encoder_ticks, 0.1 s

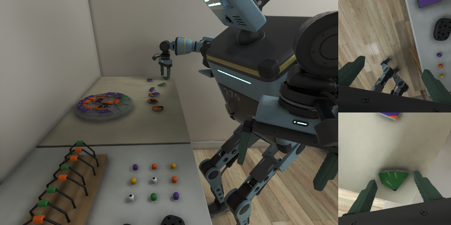R joints 125 129 -93 93 88 -89 -45, 127 -732 29, 0 0 -100, 18 -98 0, 71. L joints 122 72 -59 121 -73 116 -90, 392 363 201, 0 0 -100, 61 -79 0, 110. Torso joints 320. Base. Camera 667 497 439, -37 -80 -48, -91 42 1
3471,3511,989,3110,3054,1035,1533,71,3440,2872,1376,3424,1217,3367,1022,110,320,0,0,2048

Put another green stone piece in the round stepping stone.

3474,3511,970,3109,3052,1052,1533,71,3440,2873,1376,3425,1217,3367,1022,110,320,0,0,2048
